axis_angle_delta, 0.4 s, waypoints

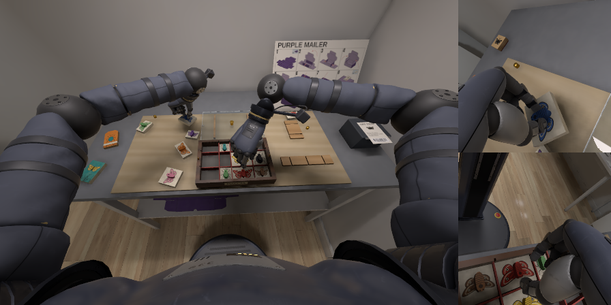R 385 -84 103, -4 -3 -100, -73 68 1, 14, tips 15 26 124, 15 67 125, 6 43 73, -10 40 66, -22 40 59. L 656 148 73, 0 0 -100, -57 -82 0, 0, tips 15 -36 124, 16 -58 125, 7 -44 68, -10 -40 60, -21 -40 54. Base. Camera 123 -5 523, 58 -4 -81, -6 -100 0

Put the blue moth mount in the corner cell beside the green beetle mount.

right position: 0.0 -3.3 0.9; rotation: 0.36 -0.23 0.90 23.2; gripper: 1.3; thumb: 0.0 0.0 0.0; index: 0.0 0.0 0.0; middle: 0.0 0.0 0.1; ring: 0.0 0.0 0.0; little: 0.0 0.0 0.0
left position: -6.3 -2.3 2.0; rotation: -0.01 0.01 -1.00 33.0; thumb: 0.1 -1.1 -0.3; index: 0.1 1.0 -0.3; middle: 0.0 0.0 -0.5; ring: 0.0 -0.1 -0.3; little: 0.0 -0.1 -0.2
base: 0.0 0.0 -0.1
